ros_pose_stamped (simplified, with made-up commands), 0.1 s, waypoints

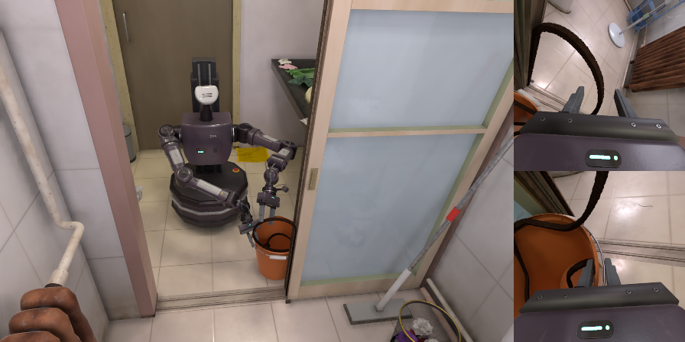R 601 235 241, 65 28 -70, 27 -95 -14, 20. L 735 255 534, 76 -20 -61, 29 -74 60, 56. Camera 1818 22 1556, -82 13 -56, 13 99 4
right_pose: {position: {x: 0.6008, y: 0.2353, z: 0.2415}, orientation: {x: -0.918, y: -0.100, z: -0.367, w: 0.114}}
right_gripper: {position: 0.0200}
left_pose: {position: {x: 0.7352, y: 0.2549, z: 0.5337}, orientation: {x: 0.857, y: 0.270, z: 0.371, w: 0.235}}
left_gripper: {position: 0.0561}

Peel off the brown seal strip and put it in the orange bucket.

right_pose: {position: {x: 0.6006, y: 0.2357, z: 0.2426}, orientation: {x: -0.917, y: -0.099, z: -0.369, w: 0.117}}
right_gripper: {position: 0.0154}
left_pose: {position: {x: 0.7344, y: 0.2553, z: 0.5346}, orientation: {x: 0.857, y: 0.270, z: 0.371, w: 0.235}}
left_gripper: {position: 0.0161}
